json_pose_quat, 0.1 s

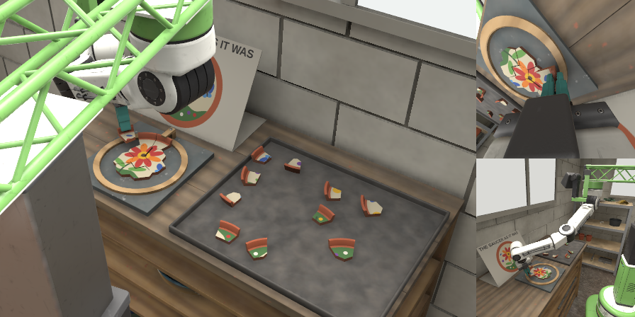R 714 370 923, -21 -21 -95, 68 67 -30, 8. Base. Camera -504 -438 1970, 72 27 -63, 36 -93 1
{"arm": {"position": [0.714, 0.370, 0.923], "rotation": [0.060, -0.380, -0.912, 0.139], "gripper": 0.008}, "base": [0.000, 0.000, 0.000]}

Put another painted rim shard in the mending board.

{"arm": {"position": [0.714, 0.369, 0.922], "rotation": [0.059, -0.380, -0.913, 0.134], "gripper": 0.000}}
